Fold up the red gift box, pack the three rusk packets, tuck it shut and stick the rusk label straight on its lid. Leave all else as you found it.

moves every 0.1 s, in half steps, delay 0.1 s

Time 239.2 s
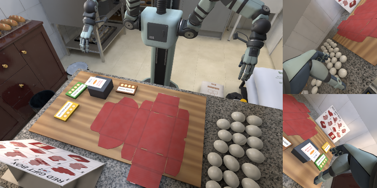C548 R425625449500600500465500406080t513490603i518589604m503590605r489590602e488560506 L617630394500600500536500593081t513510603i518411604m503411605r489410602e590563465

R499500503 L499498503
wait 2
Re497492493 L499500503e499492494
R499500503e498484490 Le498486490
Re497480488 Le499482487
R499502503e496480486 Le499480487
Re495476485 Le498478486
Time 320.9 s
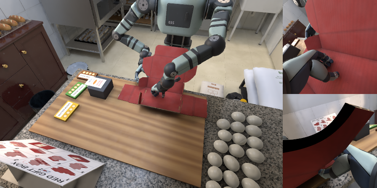C548 R501679434545537419412500452052t512507604i518572605m504572605r489571602e455643518 L524685407522598499568484429030t513482604i518439606m503440605r489439602e582602407

R515498459498486501500 Lm499480504
R521500463498478501500t502506500i500497500r500497500
R526500470500472500500t502510500i500493500m500499500r500496500
R529500481500462500500
R532500493498454501500 Lm499479504
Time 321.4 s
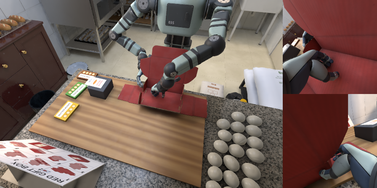C548 R506679426559537428423500436050t509509604i518572605m504570605r489568602e451640512 L524685407522598499568484429030t513482604i518439606m503440605r489439602e582602407

R524502501500462500500e471464497
Rt504506500i500495500m500497500r500499500 Lr499496501
Rr500497500
Rt503503500i499497500
Rt503501500i499499500 Lm499479504
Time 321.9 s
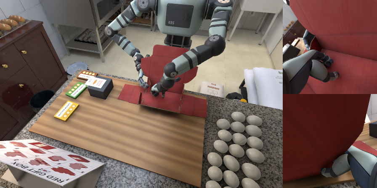C548 R510679426572537442437499422041t510514604i518567605m504568605r489565602e445633510 L524685407522598499568484429030t513482604i518439606m503440605r490439602e582602407

hold
R503500497497492499500t503512499i500494500m500497500r500499500
R505502496496478502500t503513499
R504502494494470502500t504516498i500492499m500495499r500498500 Lm499478504
R501502493494468502500t503516497i500492499m500495499r500496500
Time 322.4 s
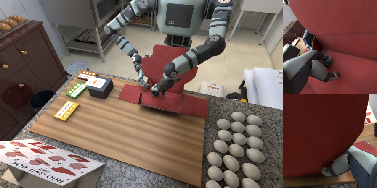C548 R510679426577537449446497416035t510517604i517564605m504565605r489563602e444631510 L525685407522598499568484429030t513482604i518439606m503440605r489439602e582602407

R501504493494468502500t502516496i500492498m500494499r500496500
R502502495496466502500t501518496i500491499r500496500
R500502496497470503500t500519495m500495499
R496502495497480503500t500518495i500493499m500496500r500497500 Lm498478504
R495502498499486503500t500517495i500493499m500495500r500496500
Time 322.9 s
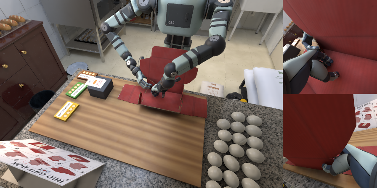C548 R512679426588537471472492404017t513526603i517555604m504557604r489558602e440625505 L525685407521598499568485429030t513482604i518439606m504440605r489438602e582602407

R495502498499488503500t499516495i500492498m500495500r500496500
R494502496498490501500t499517494i500492498m500495499r500496500 Lr500497501
R494502496498492501500t499517494i500492498m500495499r500496500
R494502496499492503500t499517493i500493498m500495499r500496500 Lr500498501
R495502498499492503500t499518492i500492497m500496499r500496500
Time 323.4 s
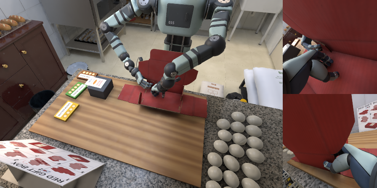C548 R512679426590538479481490402004t513533602i518549603m504550603r489552602e440624504 L525685407521598499568484429030t513482604i518439606m503440605r489438602e582602407

R495502498500492500500t498519491i500490496m500496499r500497500
R495502498500490500500t499520490i499489496m500496499
Rt499522490r500498500
Rt499523489i499488496m500496499
R495504498501498502500t499525487i500487495m500495498r500498500
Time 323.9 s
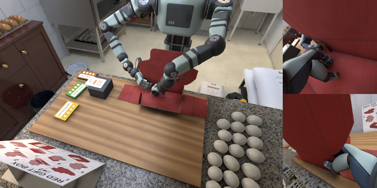C548 R512679426591538483487489401002t513533603i517548604m504548603r489549602e439623502 L525685407521598499568484429030t513482604i518439606m503440605r489439602e582602407

R495504498t499526486i500485494m500494498r500498500
R495504498500500500500t499527485 Lm498477504r500498501
Rt499528484m501494497
Rt499530483i498485493m501494497
L506492504t500503500i500497499m498473502r500495501
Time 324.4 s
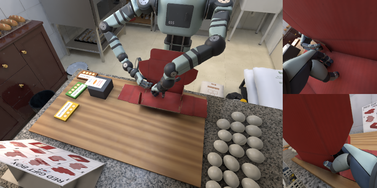C548 R512679426591538484487489401002t513532603i519548604m504547603r489546602e439623502 L525685407521598499568484429030t513482604i518439606m503440605r489439602e582602407

Rt499531482i498484493m500493497 L506442504t500506500i500493500m498469501r500490500e513472490
Rt500532481i500483492m500492496 L502404504t500510500i500490500m499471496r500490499e518454491
Ri501483492m500490495r501491496 L502394504t500511500i500489500m501500498r500491499
Rt503533480i502482491 L513410495505488507500t500512500i500489500m502509499r500491499
L529432475514464518500t500512500i500489500m502510500r500491500
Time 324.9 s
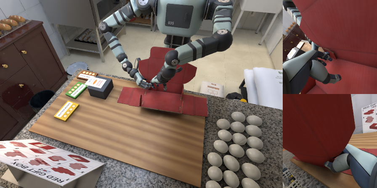C548 R511679425591538483487488402002t510533603i517547604m504549604r489549603e439623502 L525667407523597499569484429060t512492605i518428606m502411605r489427602e585594404

R504504505t504535478i500484492m500489494r502490496 L554448447520446528500t500512500i500488500m501501500r500490500
R504504505501498502500 L584458422523440534500t500512499m500494500r500492500
R504498505499498503500t504536476i500483491m500488494 L606464415522440537500t500509499i500492499m500492500r500491500e665540523
R503490507494500502500 L616474426522440537500e661546544
R503480507492500501500 L628482447517450541500i500497499e658540567
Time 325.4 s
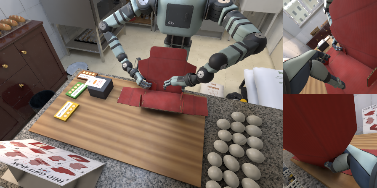C548 R511679426590539483487486402002t509533603i516546604m503548604r489548603e439622503 L544654390489597521595517472081t512509604i518413605m503412605r489412602e622598404

R501472508492498501500 L641488470507464547500e651532589
R502468504494498502500 L648492491500472552500
R501470502500500500500 L647496504499474555500
R499474498509500496500 L625510515500476552500
R496474491517500495500 L592532525499482546500
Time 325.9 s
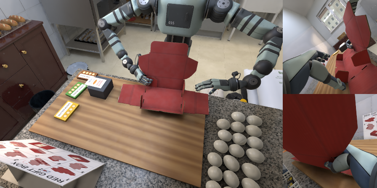C548 R511671426590539481487482402002t509533603i517546604m502548604r489548603e437619505 L580650384441579515581559503081t512510603i518411604m503410605r489410602e661604428

R494476485519498494500e493484499 L562562529499486539500
R492476480519498494500 L539590531499490535500
R494482485516500496500t503531482i500487494m502489494r501492496 L523584529499494524500
R497490493508500499500t502529484i500488495 L510546518
Rt503533480i499486493r501491496
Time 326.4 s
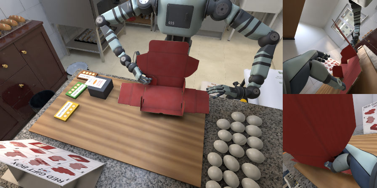C548 R510665422592537487487498401002t509533603i518546604m503548603r489548603e436615504 L593667391419559508559580510081t512510603i518411604m503410605r489410602e666614440

Rt504536476i498484492m501488493
Ri500483491
Rt505536477i502481490
Ri498484492
R502500504 L502498504
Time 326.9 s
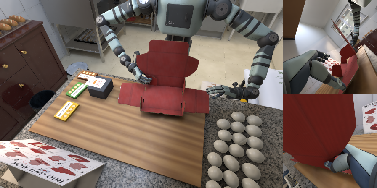C548 R510665422592538487487498401001t510533603i517546604m506548603r489548603e436614504 L593667391419559508559580510081t512510603i518411604m503410605r489410602e666616440

hold
hold
Ri498486493
hold
L499502507500498500500
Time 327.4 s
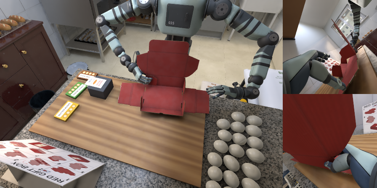C548 R510665422592538487487498401001t510533603i520546604m506548603r489548603e436614504 L593667391419559508559580510081t512510603i518411604m503410605r489410602e666615440

Ri496488494r502490495 L499520535500488500500
L497538560501478502500
R502498504 L476534542499482503500
Ri498486493m498488493 L454522510499492503500e486534504
R499506503492496501500 L445512497
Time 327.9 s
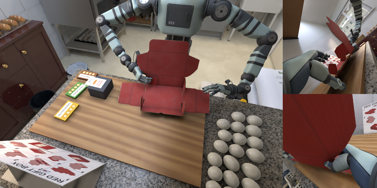C548 R510665423592538487487498401001t510533603i520546604m505548603r490548602e436614504 L588674399418557498556581517081t512510603i518411604m503410605r489410602e667619445

R498516505482492503500 L448504500
R501530513474486506500t506537476i493492496m503487493r500492496 L463498505
R506544519473484507500 L477498507
R507548517478488505500i494490495r501493497 L485498506t501499501
R506544510486494502500i498485493 L488498503501500497500
